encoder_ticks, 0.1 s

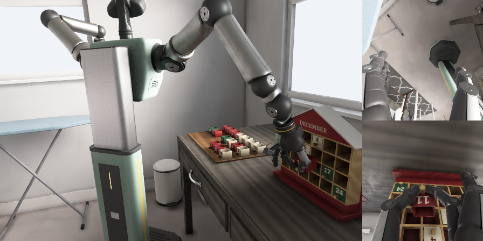R joints 51 137 -138 91 10 22 11, -116 -751 932, 26 -27 -93, 67 74 -3, 7, tips 0 -13 145, 23 78 145, 0 11 146, -23 86 142. L joints 8 132 0 125 -70 39 -141, 358 430 1197, 0 0 -100, 0 -100 0, 126, tips 0 76 145, 23 -74 147, 0 -74 147, -23 -74 147. Torso joints 795. Base. Camera -964 -727 1303, 88 41 -24, 41 -91 -5
2631,3611,478,3083,2165,2300,2179,7,0,-13,145,23,78,145,0,11,146,-23,86,142,2136,3552,2051,3466,1251,2491,442,126,0,76,145,23,-74,147,0,-74,147,-23,-74,147,795,0,0,2048

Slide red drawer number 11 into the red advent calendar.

2673,3604,481,3010,2135,2346,2169,0,0,-2,141,23,77,146,0,-5,139,-23,87,141,2134,3552,2051,3467,1251,2489,443,126,0,76,145,23,-74,147,0,-74,147,-23,-74,147,796,0,0,2048
